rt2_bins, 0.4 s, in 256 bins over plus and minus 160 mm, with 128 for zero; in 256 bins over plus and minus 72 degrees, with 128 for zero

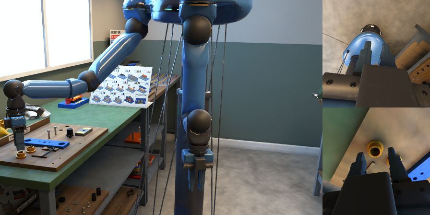R 676 -136 920, 0 0 -100, -8 -100 0, 43. L 269 451 878, 0 1 -100, 87 -50 0, 21. Base. Camera 919 1120 1376, -58 -78 -24, -80 59 2

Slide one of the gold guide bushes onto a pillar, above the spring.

0 129 129 124 128 128 128 137 128 128 128 128 128 128 199 128 128 128
